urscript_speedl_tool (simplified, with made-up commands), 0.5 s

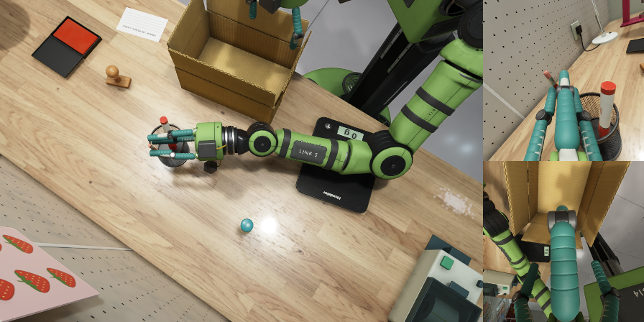R 86 617 439, 0 100 0, -32 0 95, 102. L -177 756 233, -100 2 -5, -5 -8 100, 26. Camera 897, 1 97 25, 100 -1 0

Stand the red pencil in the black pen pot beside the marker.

right: speedl(in_tool([0.000, 0.000, 0.000, 0.00, 0.00, 0.00]), a=5)
right: rq_move(0)
left: speedl(in_tool([0.014, 0.000, -0.042, 0.00, 0.00, 0.00]), a=5)
left: rq_move(191)
